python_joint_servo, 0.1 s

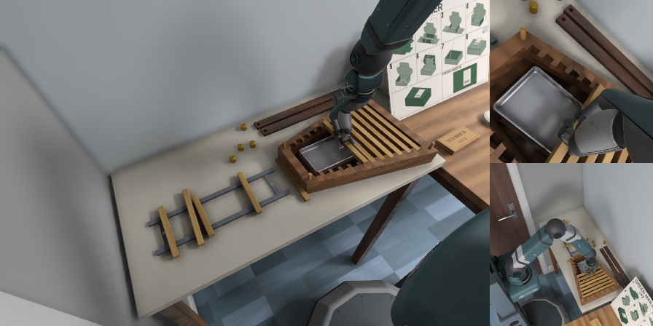R joints 12 42 115 20 -5, 456 -75 49, -56 7 -83, 82 -11 -56, 0, tips 30 62 108, 20 42 64, 5 41 113. Torso joints 686. Base. Camera 142 357 594, 58 -25 -78, -49 -87 -9
arm.servo_j([0.218, 0.729, 2.014, 0.349, -0.089])
arm.gripper.move(0.000)
arm.move_thumb(0.030, 0.062, 0.108)
arm.move_index(0.020, 0.042, 0.064)
arm.move_middle(0.005, 0.041, 0.113)
torso.move(0.686)
base.move(0.000, 0.000, 0.000)

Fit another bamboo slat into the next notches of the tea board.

arm.servo_j([0.220, 0.729, 2.014, 0.349, -0.089])
arm.move_thumb(0.032, 0.063, 0.107)
